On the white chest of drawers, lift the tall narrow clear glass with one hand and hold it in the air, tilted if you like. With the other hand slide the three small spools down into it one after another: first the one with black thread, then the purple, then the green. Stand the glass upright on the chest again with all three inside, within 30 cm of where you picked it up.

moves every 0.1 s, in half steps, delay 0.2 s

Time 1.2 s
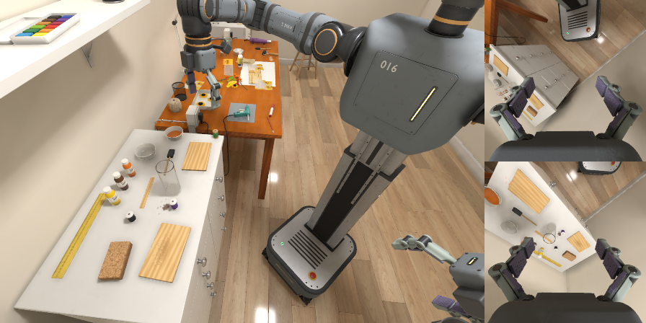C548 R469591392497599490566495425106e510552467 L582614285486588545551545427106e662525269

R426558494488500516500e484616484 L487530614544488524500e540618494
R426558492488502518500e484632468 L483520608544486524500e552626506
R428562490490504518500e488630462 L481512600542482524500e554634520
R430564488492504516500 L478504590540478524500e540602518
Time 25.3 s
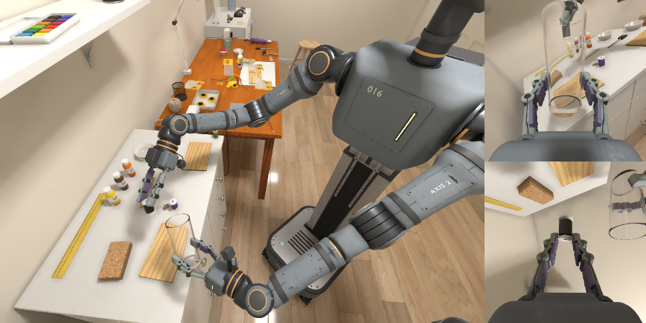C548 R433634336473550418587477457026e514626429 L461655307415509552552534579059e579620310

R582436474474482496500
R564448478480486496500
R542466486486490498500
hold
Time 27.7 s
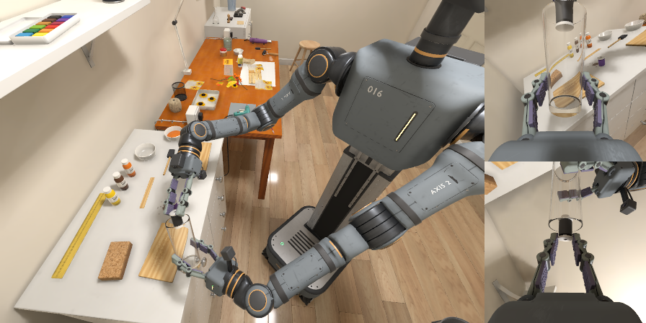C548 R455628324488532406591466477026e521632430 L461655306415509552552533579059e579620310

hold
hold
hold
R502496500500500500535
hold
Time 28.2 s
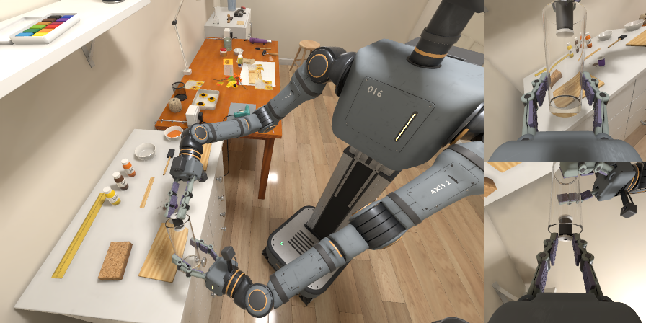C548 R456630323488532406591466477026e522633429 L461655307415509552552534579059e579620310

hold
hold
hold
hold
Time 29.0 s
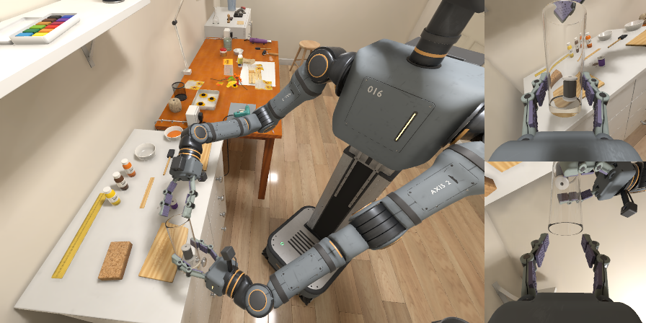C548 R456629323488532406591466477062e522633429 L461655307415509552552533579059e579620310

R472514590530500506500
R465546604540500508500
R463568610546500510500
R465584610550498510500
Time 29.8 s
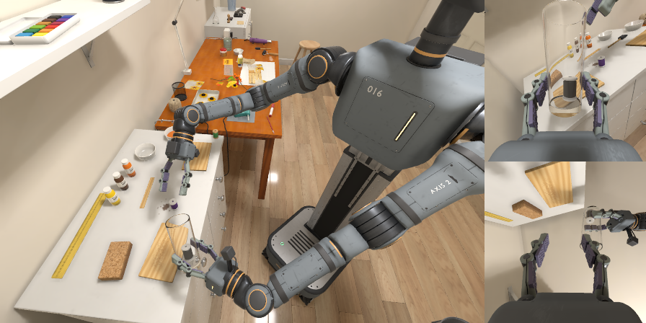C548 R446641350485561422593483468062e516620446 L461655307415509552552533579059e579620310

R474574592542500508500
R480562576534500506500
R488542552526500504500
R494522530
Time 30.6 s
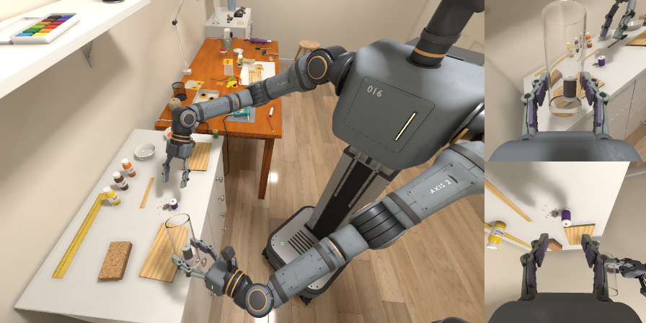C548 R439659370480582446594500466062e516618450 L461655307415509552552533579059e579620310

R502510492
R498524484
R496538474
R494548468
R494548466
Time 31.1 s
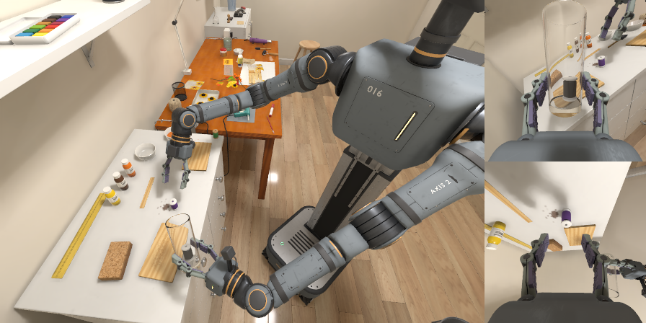C548 R439660370480582446594500466062e516619448 L461655307415509552552534579059e579620310

R494548468500502502500
R494540472
R496534476
R498526480
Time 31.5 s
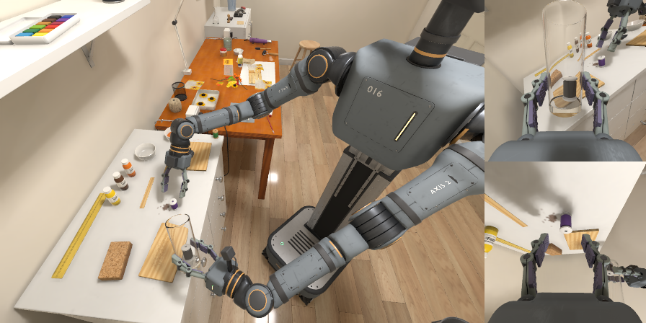C548 R437668365480582446594500466062e517625439 L461655306415509552552533579059e579620310

R500520486
hold
R502504496
hold
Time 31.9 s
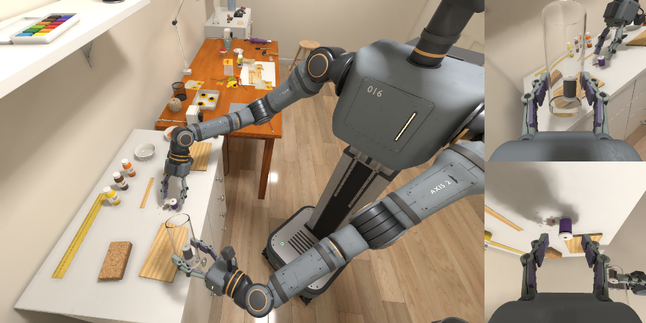C548 R436673361480582446594500465062e518628434 L461655307415509552552533579059e579620310

hold
hold
R504496500500500500460
hold
hold
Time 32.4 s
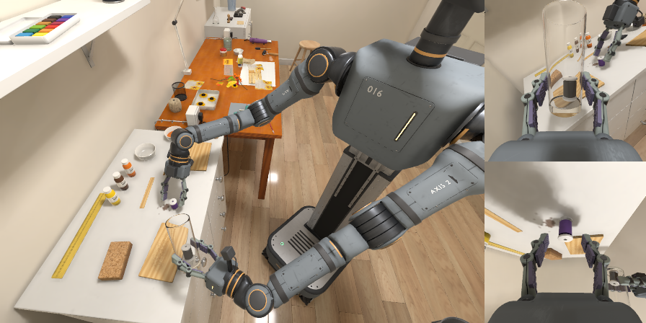C548 R436674361479582446594500465062e518629433 L461655307415509552552534579059e579620310

R502496500
hold
hold
hold
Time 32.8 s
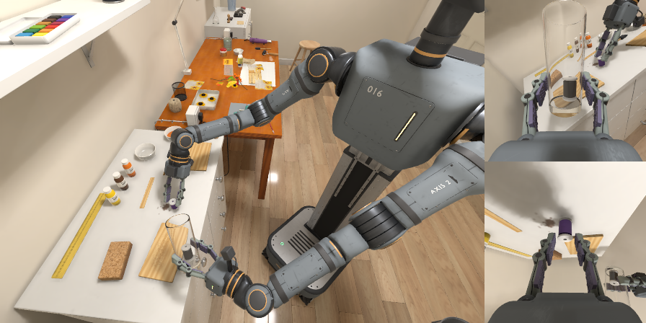C548 R436674361480582446594500465029e518629433 L461655307415509552552534579059e579620310

hold
R504486500500500500493
R504466500
R506436496498500500500
R510406486494500498504
R520384470486498496500
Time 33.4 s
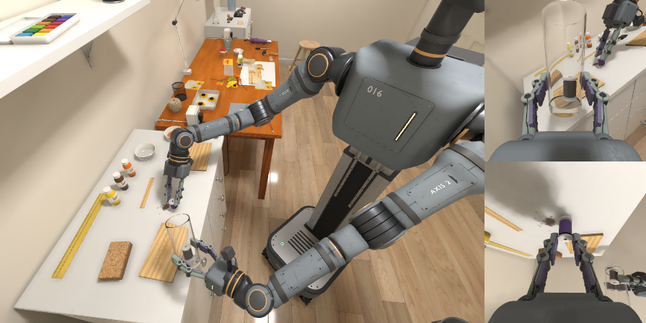C548 R436673361480582446594500465027e518628433 L461655307415509552552533579059e579620310

R530372450476498492500
R540372432468496488500
R546374420462496486500
R548376414458496484500
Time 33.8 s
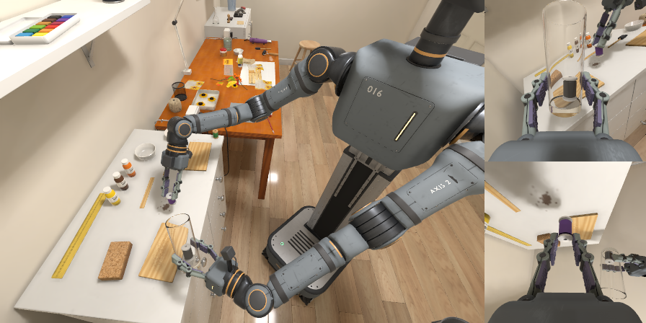C548 R438658357481579442594497465027e515625436 L461655307415509552552534579059e579620310

R552376410456496484500
R552380410456496484500
R550384414458496486500
R546400424462496486500
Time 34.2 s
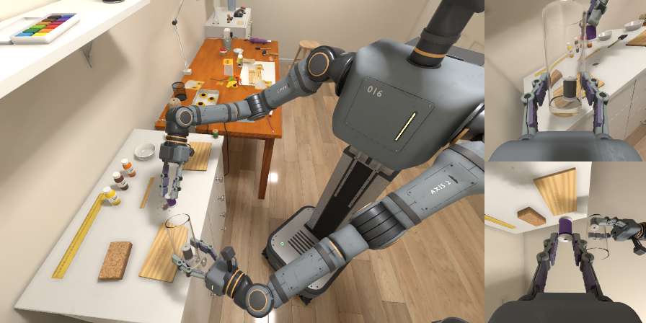C548 R445639344488567427593482469027e513623435 L461655306415509552552533579059e579620310

R538416438470498490500
R528440456478498492500
hold
hold
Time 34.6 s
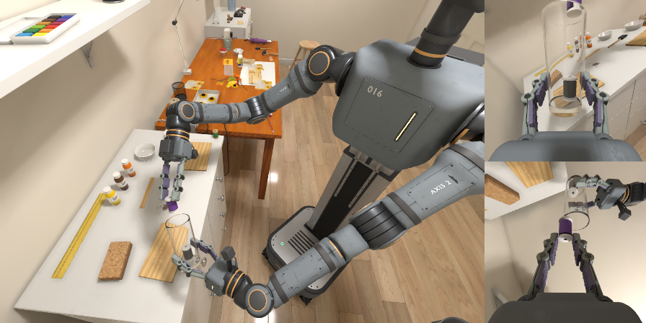C548 R451623332494551414592469475027e512624430 L461655306415509552552533579059e579620310

hold
hold
hold
R504492500 L506490500e498492498
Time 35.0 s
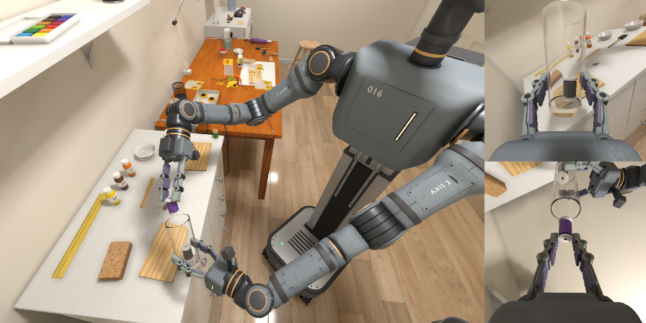C548 R453619329495547412591466477027e512625429 L461655307415509552552534579059e579620310

R504480500e500484494 L506478500e498478498
R504460500e498466494 L506458502e498464498
R504442500e498450494 L506440502e500452502
R504430502e496442494 L506426502e502448504
R504432502e496442494 L506428502e502444502
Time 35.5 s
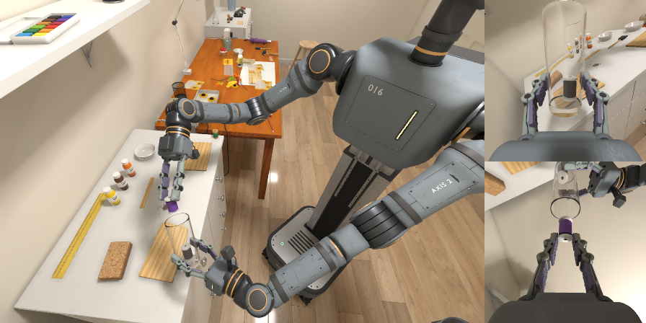C548 R453617329495547412591466477027e512623429 L461653306415509552552533579059e579619310

R504440500e498444494 L506434502500500502500e498440498
R504456500e504450494 L506454502e492434490
L506472500
hold
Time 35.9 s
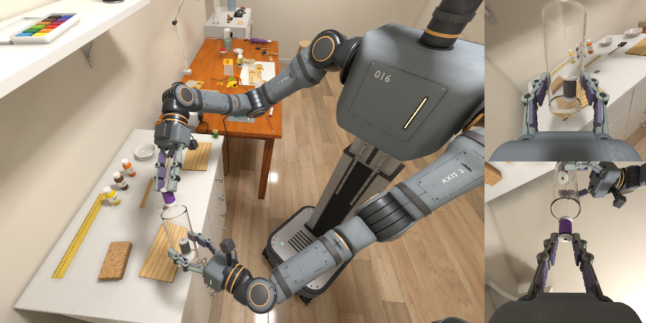C548 R453607329495547412591466477027e512614429 L461643307415509552552534579059e579611311

hold
hold
hold
R506508494
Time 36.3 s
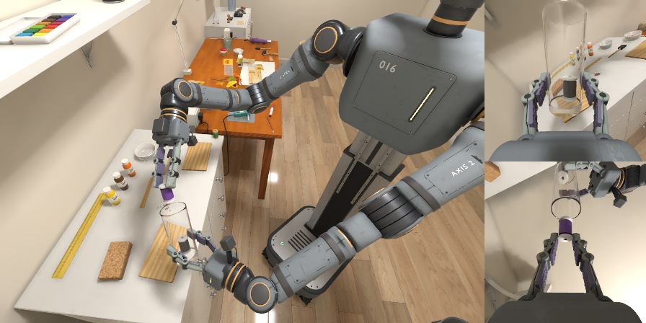C548 R453604329495547412591466477027e512610429 L461641306415509552551534579059e579606310

R510520486
R514532480
R514538476
R514536478
R514532480500502502500
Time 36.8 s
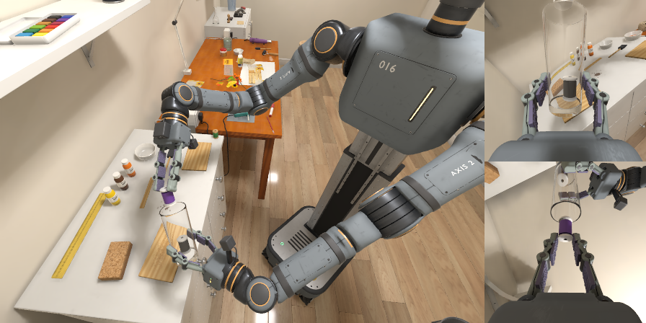C548 R454607327495547412591466477027e514611427 L461640307415509552551534579059e579606310

R512526484
R510520488
R508512492
hold
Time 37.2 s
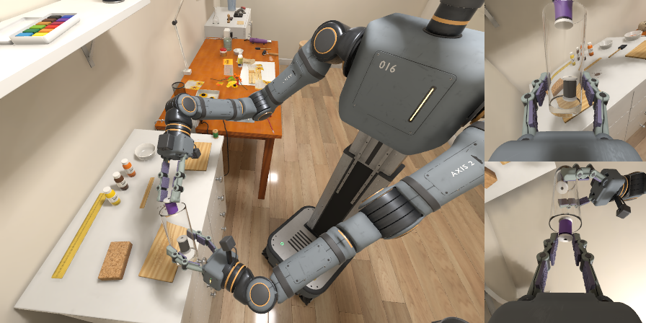C548 R455612324495546412591466477027e517615424 L461640306415509552551534579059e579606310

hold
hold
hold
R504498500500500500535
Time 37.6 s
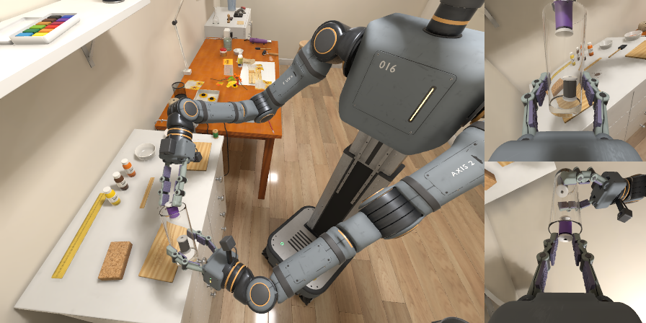C548 R456614323494547412591467477027e518616423 L461640306415509552551534579059e579606310

hold
hold
hold
hold
hold
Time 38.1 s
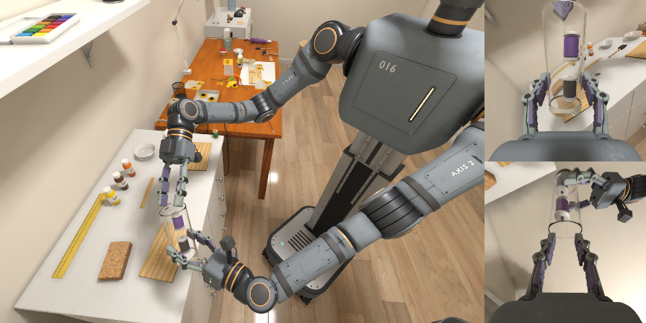C548 R456614323495547412591467477042e518616423 L461640306415509552551534579059e579606310

hold
hold
R502486506
R498470516
R492464540504502496500
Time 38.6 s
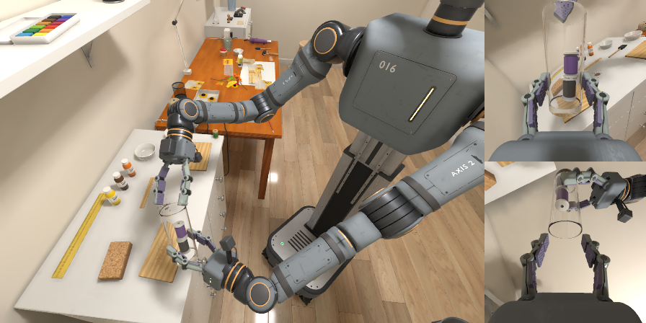C548 R456614323495547412591467477062e518616423 L461640306415509552551534579059e579606310

R484472570512508488500
R480492596520514480500
R477514610528520474500
R477532614532522472500
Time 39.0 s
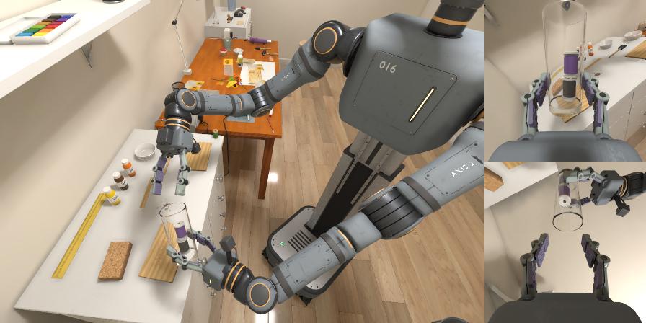C548 R454610329494550413590464474062e515613428 L461640306415509552551534579059e579606310

R477544614534524470500
R477550614534524470500
R477552614534524468500
R479552616536524468500
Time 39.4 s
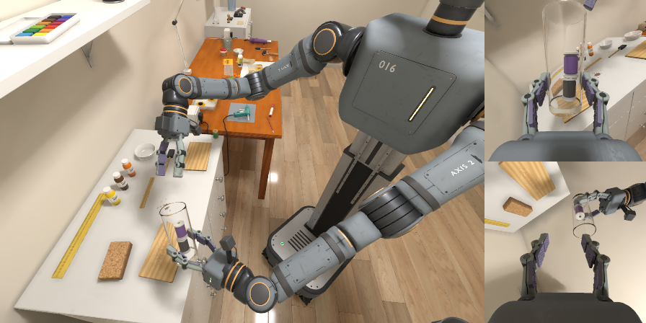C548 R449615347493564424580458457062e512604441 L461640307415509552551534579059e579606310

R481552618536524468500
R485552620536524468500
R489552624536524470500
R495552628536524470500
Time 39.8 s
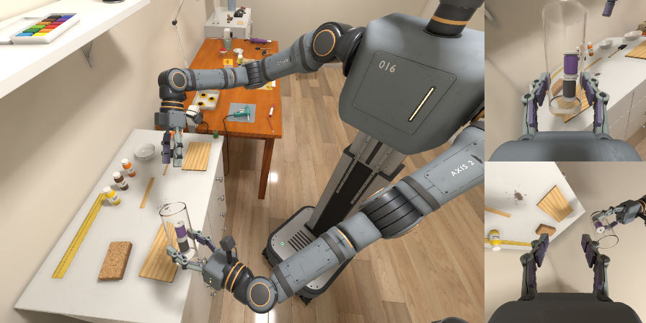C548 R445624364496578437565455440062e511597449 L461640306415509552551534579059e579606310

R501552634536524468500
R507550640536524468500
R513550644536524470500
R521548646534524470500
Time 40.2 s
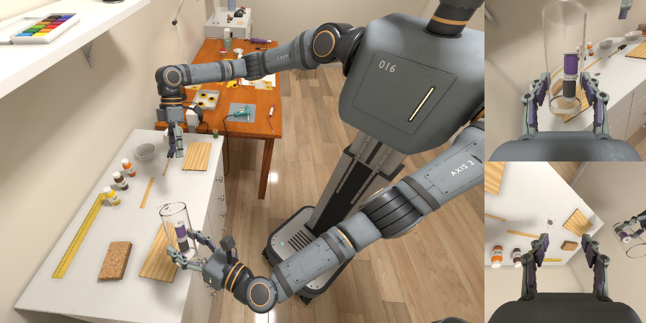C548 R444632384503588453549458424062e510591454 L461640306415509552551534579059e579606310

R527546648532522472500
R531544648532522472500
R531542648532520472500
R533542646532520472500
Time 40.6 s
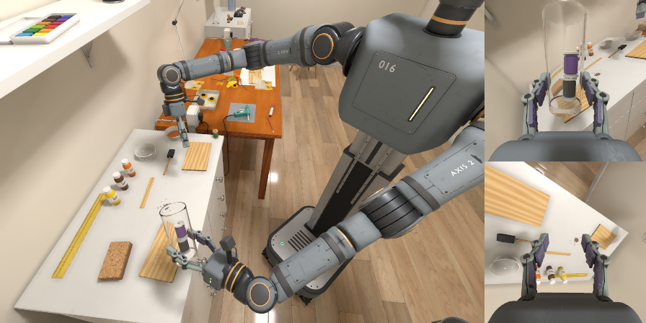C548 R446640406512594468533466412062e511584461 L461640307415509552551534579059e579606310

R533542646532520472500
R535544646532520472500
R535542646532520472500
R535542642530520474500
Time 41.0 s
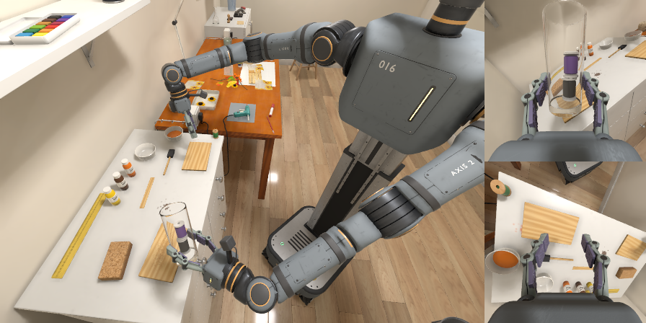C548 R449647429524595482518477404062e512579465 L461640306415509552551534579059e579606310

R533540636530518474500
R531536620526516478500
R528530596522514480500
R522520566516510486500
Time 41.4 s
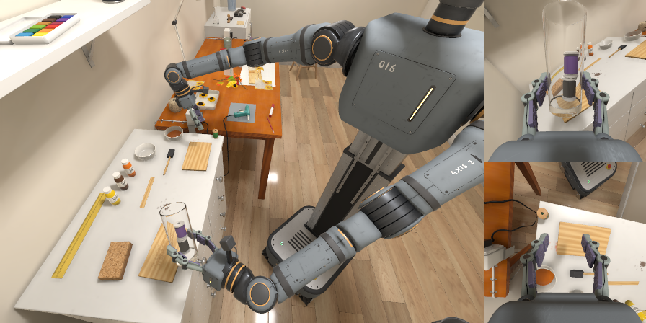C548 R453654451535593493505491401062e513582463 L461640307415509552551534579059e579606310

R516512536
hold
hold
hold
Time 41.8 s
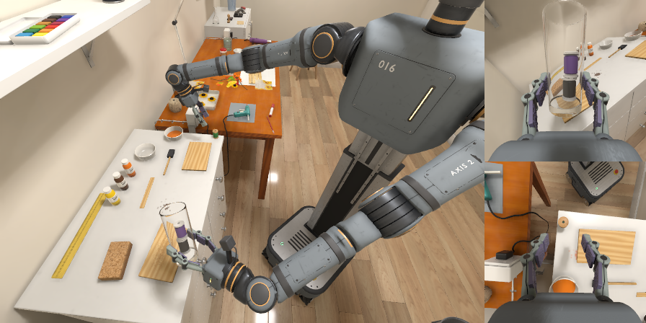C548 R455658462542591498499498400062e511587459 L461640307415509552551534579059e579606310

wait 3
R506496498
R508496498
hold
hold
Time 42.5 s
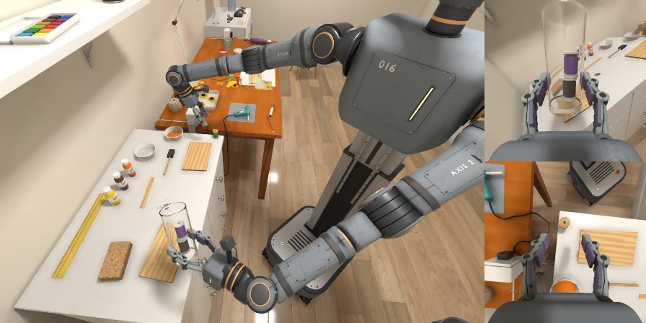C548 R455658462542591499499499400062e511587458 L461640306415509552551534579059e579606310

hold
hold
R516508500
R526522502502500500500
R536538502
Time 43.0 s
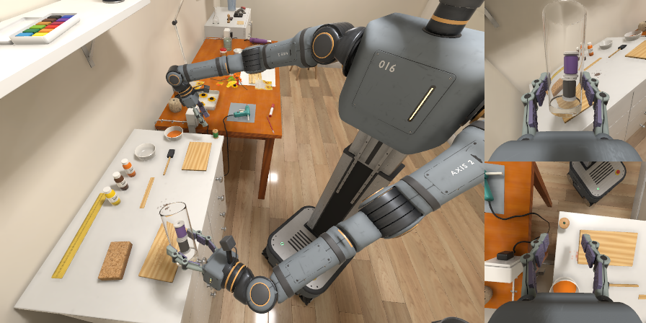C548 R456658462542591499499499400062e511587459 L461640307415509552551534579059e579606310

R542546502
R542550502
R538548502
R532544500
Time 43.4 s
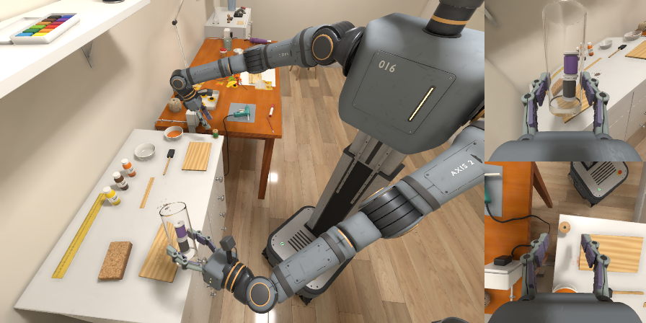C548 R459663462542591500499500400062e514588461 L461640307415509552551534579059e579606310

R526538500
R522530498
R516522500
R512512500
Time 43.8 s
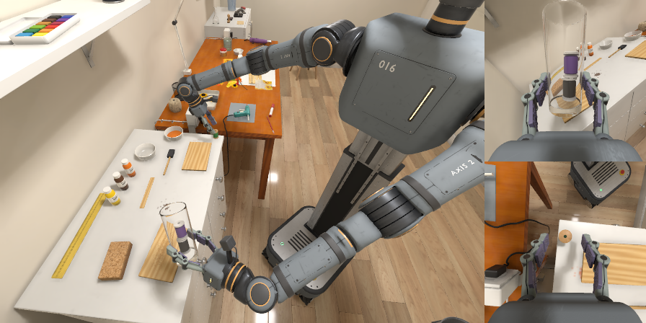C548 R464671462543590500499500400062e516590462 L462640307415509552551534579059e579605310

hold
R506500500
hold
hold
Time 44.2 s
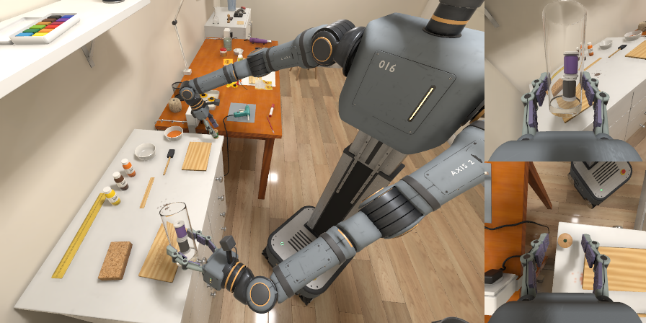C548 R465674462543590500499500400062e517591462 L461640307415509552551534579059e579605310

hold
R504496500500500502460
hold
hold
R506496500500500500500
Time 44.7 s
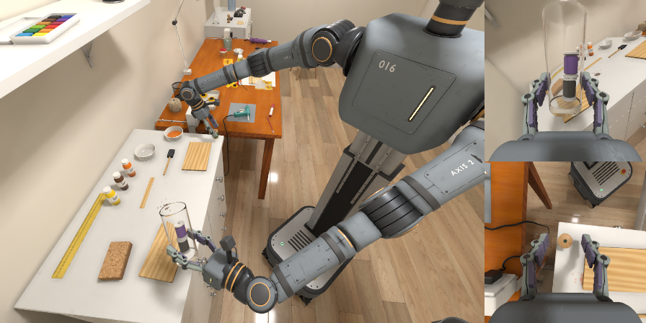C548 R466674462542591500499500400061e517591462 L461640307415509552551534579059e579605310

hold
hold
hold
hold
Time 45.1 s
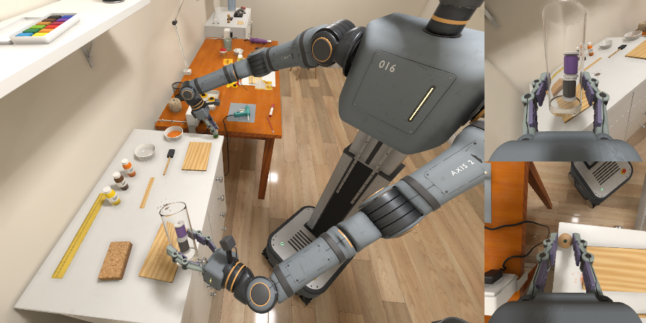C548 R466674462542591500499500400027e517591462 L462640307415509552551534579059e579605310

R504494500500500500493
R502478508500500502500
R500458510500502504500
R498434498500506504500
R498420472496514502504
R498434434492526502500
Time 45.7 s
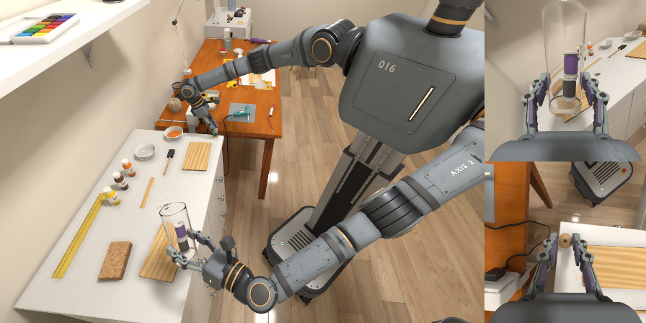C548 R465671463541591500499500400026e518589464 L461640307415509552551534579059e579605310

R496458404490538500500
R493482382486546500500
R487496370486548498500
R483498364484550498500
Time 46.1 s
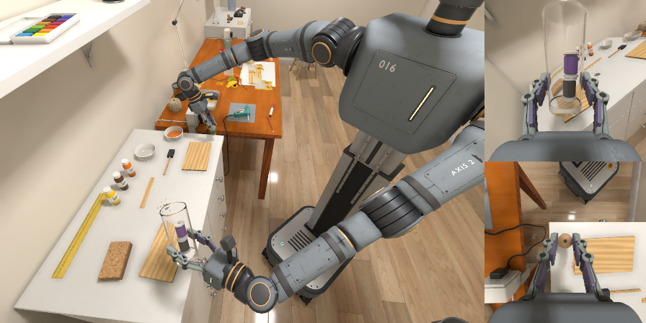C548 R464663454540591492485498401027e516578468 L462640307415509552551534579059e579605310

R479496358484550496500
R477490354484548496500
R475484350482546494500
R475474350482542492500
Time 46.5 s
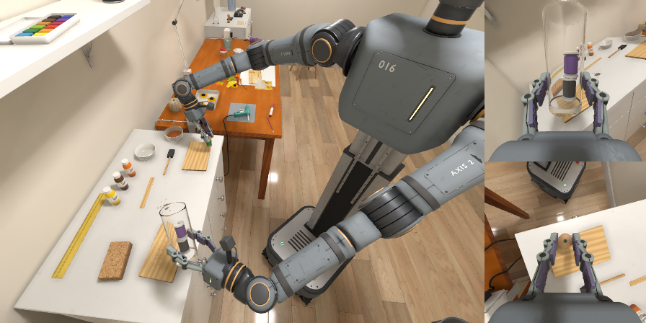C548 R461663433537590475460491409027e516585465 L461640307415509552551534579059e579606310

R475468352482540492500
R477460354484538490500
R479454356484536490500
R481446358484534488500
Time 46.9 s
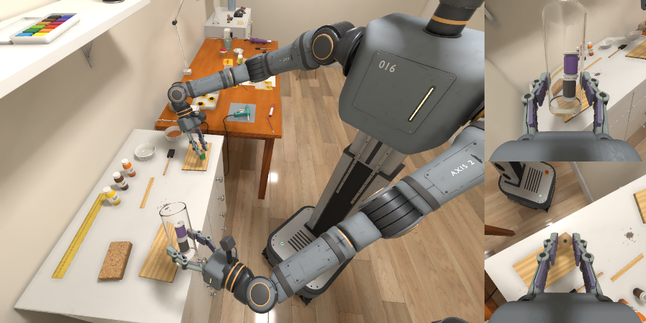C548 R457659410533585459440486421027e515594457 L461640306415509552551534579059e579606310

R483438360484530486500
R483432364484528486500
R487428366484526486500
R489422370484526486500
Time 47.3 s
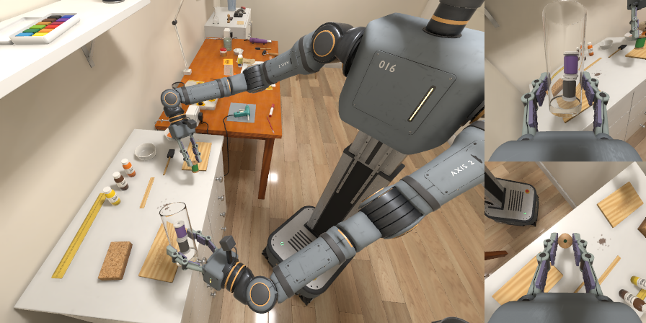C548 R453652388531579447426485434027e513600448 L461640306415509552551534579059e579606310

R493418372484524484500
R495410376484522484500
R499408378486520484500
R501402382486518484500
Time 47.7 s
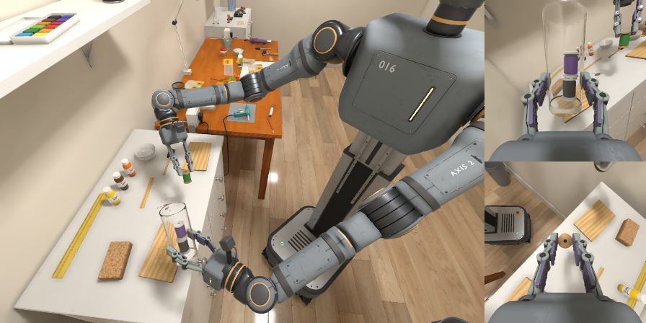C548 R451640368530572437417487446027e510604437 L461640306415509552551534579059e579606310

R505400386486516484500
R509394388486516484500
R511392394486514484500
R515392400488514484500
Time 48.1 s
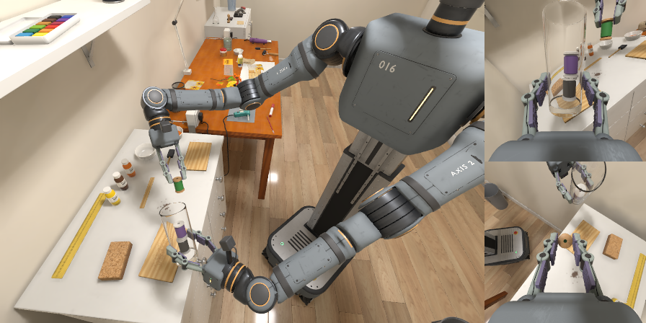C548 R450626349529565430411491455027e506604426 L461640306415509552551534579059e579606310

R516398410490512484500
R516412428492508486500
R516430446492506490500
R512454466
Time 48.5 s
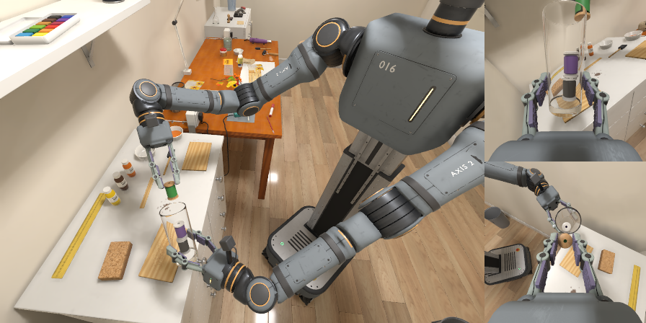C548 R452610334530558424408497462027e504603415 L461640306415509552551534579059e579606310

hold
hold
hold
hold
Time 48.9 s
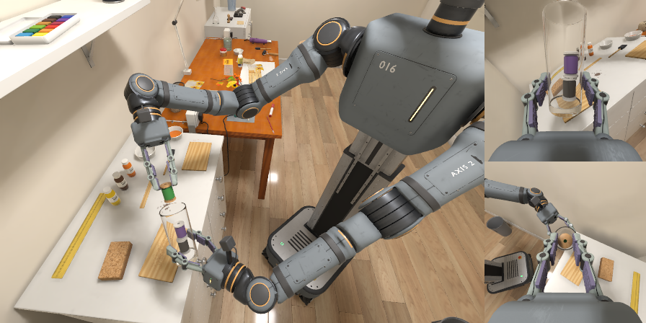C548 R453603329530555422407499463027e503601410 L461640306415509552551534579059e579606310

hold
R506510494
R508524488
R510538480
R512542478502502500500
R512540478
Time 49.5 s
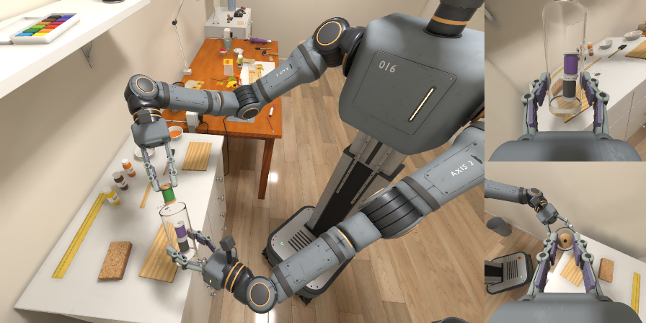C548 R453605328530555422407499463027e503602409 L461640306415509552551534579059e579606310

R512536480
R510528484
R508522488
R506512492
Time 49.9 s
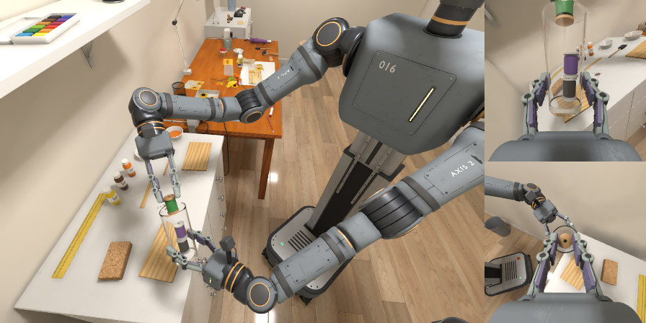C548 R455611324530555422407500464027e505604407 L461640306415509552551534579059e579606310

R504506496500500500500
hold
R504498500
hold
